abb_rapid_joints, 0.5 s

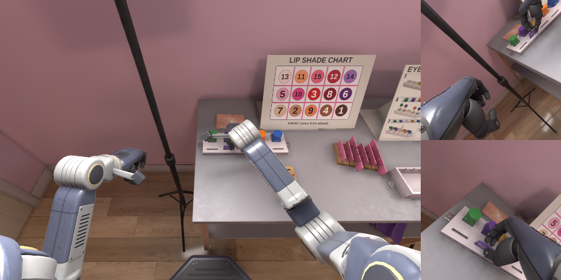R joints 17 28 -50 88 -1 -74 36, 548 -77 52, 3 -1 -100, 100 -1 3, 9, tips 15 35 124, 24 59 125, 7 59 125, -10 43 56, -22 41 51. L joints 102 19 -98 123 24 -81 -4, 402 228 97, 0 0 -100, -98 20 0, 11, tips 17 -29 107, 17 -65 108, 6 -43 74, -10 -40 66, -22 -39 59. Torso joints 609. Base. Head 0 53. Camera 107 1 662, 60 0 -80, 0 -100 0
T_ROB_R: MoveAbsJ [17.0,28.5,-50.4,87.5,-0.5,-74.2,36.3], vmax, fine, tool0;
T_ROB_R: g_MoveTo 9.2;
T_ROB_R: Set_thumb [14.9,35.0,124.4];
T_ROB_R: Set_index [23.5,59.3,125.4];
T_ROB_R: Set_middle [6.9,59.2,124.8];
T_ROB_R: Set_ring [-9.9,42.5,56.3];
T_ROB_R: Set_little [-22.0,41.1,51.0];
T_ROB_L: MoveAbsJ [101.8,19.2,-98.1,122.8,24.1,-81.3,-3.7], vmax, fine, tool0;
T_ROB_L: g_MoveTo 10.7;
T_ROB_L: Set_thumb [17.3,-28.6,106.5];
T_ROB_L: Set_index [17.4,-65.4,107.7];
T_ROB_L: Set_middle [6.3,-43.2,74.2];
T_ROB_L: Set_ring [-9.8,-40.3,66.2];
T_ROB_L: Set_little [-21.5,-38.9,59.4];
Set_torso [608.8];
Set_base [0.0,0.0,0.0];
Set_head [0.1,52.7];

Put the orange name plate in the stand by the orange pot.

T_ROB_R: MoveAbsJ [29.0,20.2,-49.3,99.8,0.5,-77.5,23.8], vmax, fine, tool0;
T_ROB_R: g_MoveTo 9.7;
T_ROB_R: Set_thumb [15.0,34.2,124.7];
T_ROB_R: Set_index [23.5,58.6,125.5];
T_ROB_R: Set_middle [6.8,58.9,124.9];
T_ROB_R: Set_ring [-9.9,40.1,65.5];
T_ROB_R: Set_little [-21.1,39.5,58.1];
T_ROB_L: MoveAbsJ [101.9,19.2,-98.1,122.9,24.1,-81.3,-3.7], vmax, fine, tool0;
T_ROB_L: g_MoveTo 10.5;
T_ROB_L: Set_thumb [17.2,-28.4,106.5];
T_ROB_L: Set_index [17.2,-65.4,107.6];
T_ROB_L: Set_middle [6.3,-43.3,74.3];
T_ROB_L: Set_ring [-9.9,-40.1,65.8];
T_ROB_L: Set_little [-21.1,-39.4,59.1];
Set_base [0.1,-0.1,0.0];
